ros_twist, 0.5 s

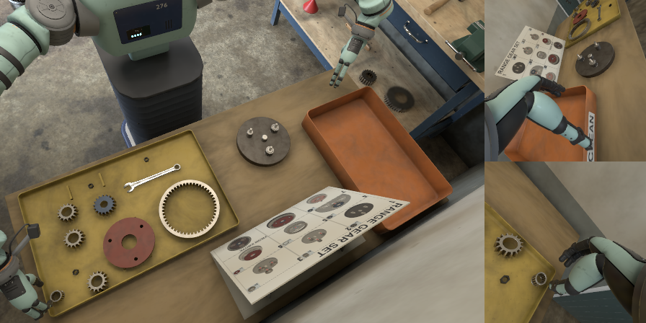R 648 -481 94, 0 1 -100, 100 0 0, 35, tips 13 15 105, 20 63 105, 6 63 105. L 437 460 178, 0 0 -100, -64 77 0, 81, tips 13 10 103, 18 -89 104, 3 -90 105. Base. Camera 833 -184 890, -32 29 -90, 47 88 12

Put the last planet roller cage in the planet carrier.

right_twist: {linear: {x: 0.000, y: 0.000, z: -0.009}, angular: {x: 0.00, y: 0.00, z: -0.01}}
right_gripper: {position: 0.035}
right_thumb: {thumb_x: 0.000, thumb_y: 0.000, thumb_z: 0.000}
right_index: {index_x: 0.000, index_y: 0.000, index_z: 0.000}
right_middle: {middle_x: 0.000, middle_y: 0.000, middle_z: 0.000}
left_twist: {linear: {x: 0.000, y: 0.000, z: 0.000}, angular: {x: 0.00, y: 0.00, z: 0.00}}
left_gripper: {position: 0.081}
left_thumb: {thumb_x: 0.000, thumb_y: 0.000, thumb_z: 0.000}
left_index: {index_x: 0.000, index_y: 0.000, index_z: 0.000}
left_middle: {middle_x: 0.000, middle_y: 0.000, middle_z: 0.000}
cmd_vel: {linear: {x: 0.000, y: 0.000}, angular: {z: 0.000}}
